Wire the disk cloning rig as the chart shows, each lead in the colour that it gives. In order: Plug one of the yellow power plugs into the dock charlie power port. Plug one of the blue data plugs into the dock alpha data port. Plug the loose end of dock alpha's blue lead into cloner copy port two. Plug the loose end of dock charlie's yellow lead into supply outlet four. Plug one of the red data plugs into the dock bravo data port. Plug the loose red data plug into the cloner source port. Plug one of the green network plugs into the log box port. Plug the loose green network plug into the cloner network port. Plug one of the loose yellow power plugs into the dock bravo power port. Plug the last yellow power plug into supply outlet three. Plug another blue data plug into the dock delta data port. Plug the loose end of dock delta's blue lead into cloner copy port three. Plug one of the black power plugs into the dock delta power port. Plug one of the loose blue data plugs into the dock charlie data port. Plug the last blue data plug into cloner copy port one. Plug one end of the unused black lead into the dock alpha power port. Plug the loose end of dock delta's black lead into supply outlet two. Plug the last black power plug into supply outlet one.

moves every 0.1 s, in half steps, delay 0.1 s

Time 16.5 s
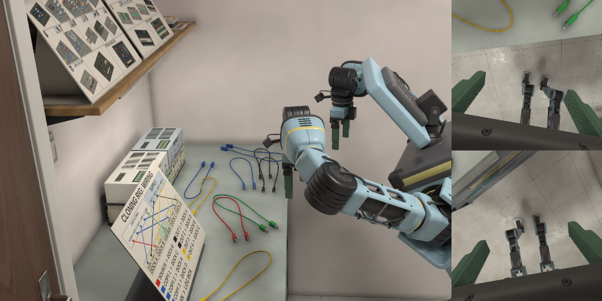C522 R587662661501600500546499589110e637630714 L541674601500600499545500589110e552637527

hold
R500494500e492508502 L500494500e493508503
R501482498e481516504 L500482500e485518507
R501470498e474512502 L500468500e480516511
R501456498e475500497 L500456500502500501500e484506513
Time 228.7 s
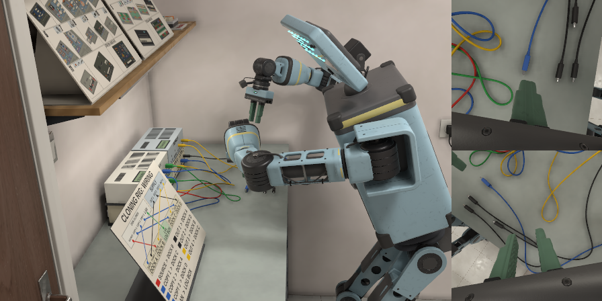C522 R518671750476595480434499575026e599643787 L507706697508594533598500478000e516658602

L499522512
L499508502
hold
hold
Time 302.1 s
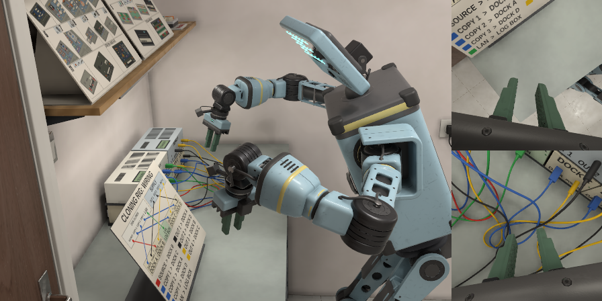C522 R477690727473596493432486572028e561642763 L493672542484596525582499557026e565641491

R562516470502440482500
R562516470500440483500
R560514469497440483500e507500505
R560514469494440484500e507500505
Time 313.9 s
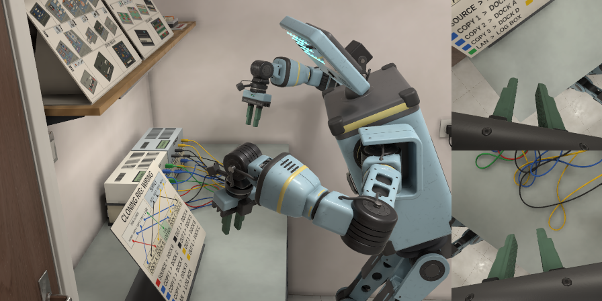C522 R515671739476595479433499574029e597639777 L493672542484596525582499557026e565641491

R500502500500500500500
R500500500
R500500500
hold
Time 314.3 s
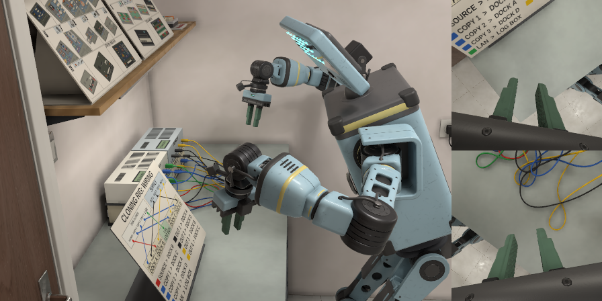C522 R515671739476595479433499574029e597639777 L493672542484596524582499557026e565641491

hold
hold
hold
hold
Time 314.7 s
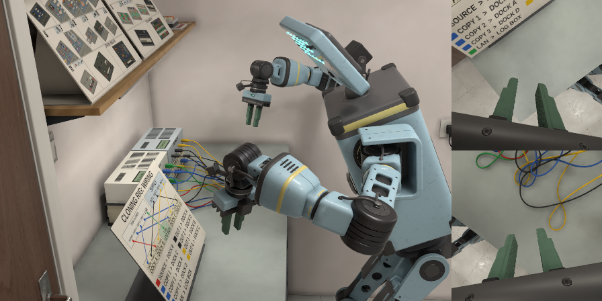C522 R515671739476595479433499574029e597639777 L493672542484596524582499557026e565641491

hold
hold
hold
hold
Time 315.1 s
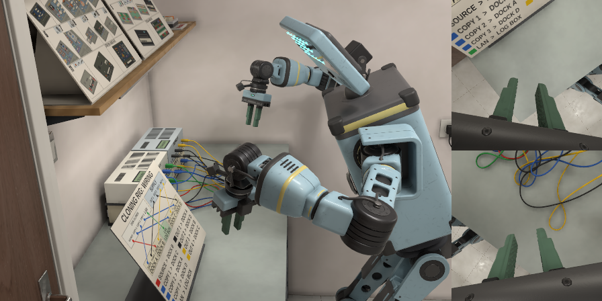C522 R515671739476595479433499574029e597639777 L493672542484596524582499557026e565641491

done
